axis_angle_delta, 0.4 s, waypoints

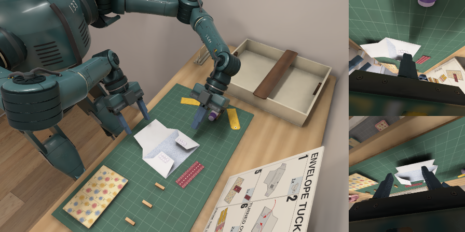R 357 -2 68, 49 -9 -87, 18 98 0, 68. L 516 91 66, -11 -62 -78, 99 -17 0, 0. Base. Camera 727 -378 665, -36 57 -74, 85 53 0

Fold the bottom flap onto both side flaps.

right position: -1.1 2.7 -1.2; rotation: 0.80 0.16 0.57 0.3
left position: -0.3 -2.4 -1.1; rotation: -0.89 0.05 -0.46 1.0
base: 0.0 0.0 0.0
